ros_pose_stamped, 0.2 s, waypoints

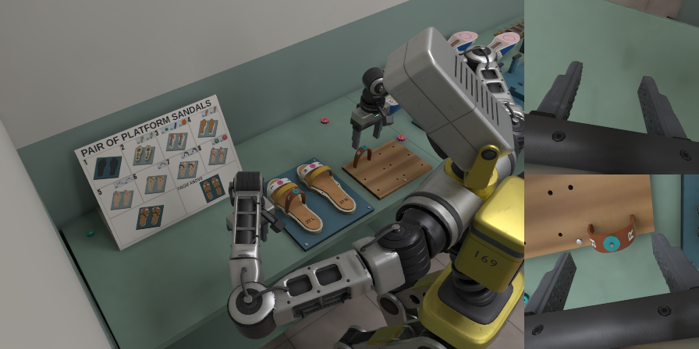R 411 -229 114, 0 0 -100, 20 98 0, 76. L 400 280 100, 0 0 -100, 18 98 0, 56. Base. Camera -143 780 1060, 51 -51 -70, -72 -69 -3
right_pose: {position: {x: 0.4113, y: -0.2293, z: 0.1142}, orientation: {x: -0.103, y: -0.995, z: -0.001, w: 0.000}}
right_gripper: {position: 0.0764}
left_pose: {position: {x: 0.3997, y: 0.2800, z: 0.0999}, orientation: {x: 0.088, y: 0.996, z: 0.001, w: 0.000}}
left_gripper: {position: 0.0565}
base: {forward: 0.0000, left: 0.0000, turn_left: 0.000}

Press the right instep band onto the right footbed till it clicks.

right_pose: {position: {x: 0.4111, y: -0.2297, z: 0.1141}, orientation: {x: -0.103, y: -0.995, z: 0.000, w: 0.000}}
left_pose: {position: {x: 0.3998, y: 0.2800, z: 0.0998}, orientation: {x: 0.088, y: 0.996, z: 0.001, w: 0.001}}
base: {forward: 0.0000, left: 0.0001, turn_left: 0.000}
